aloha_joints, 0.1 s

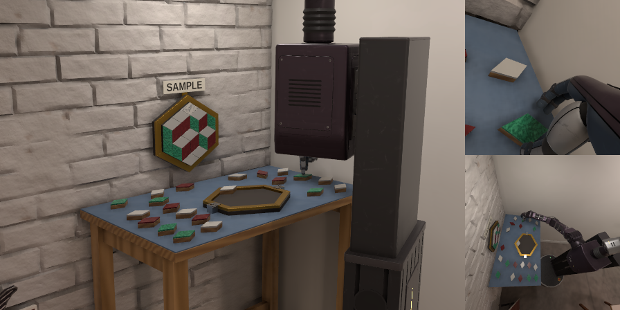R joints -10 54 28 70 27 -63 46, 315 -671 36, 0 0 -100, 30 -95 0, 48, tips 13 9 105, 20 70 105, 5 69 106, -8 34 56, -18 33 50. Torso joints 731. Base. Camera -329 1111 494, 45 -87 -21, -89 -46 0
[-0.178, 0.951, 0.486, 1.218, 0.463, -1.093, 0.806, 0.59, 0.013, 0.009, 0.105, 0.020, 0.070, 0.105, 0.005, 0.069, 0.106, -0.008, 0.034, 0.056, -0.018, 0.033, 0.050, 0.731, 0.000, 0.000, 0.000]

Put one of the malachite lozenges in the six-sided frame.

[-0.163, 0.930, 0.457, 1.182, 0.449, -1.046, 0.793, 0.47, 0.013, 0.013, 0.105, 0.020, 0.065, 0.105, 0.005, 0.063, 0.106, -0.008, 0.034, 0.055, -0.018, 0.033, 0.050, 0.731, 0.000, 0.000, 0.000]
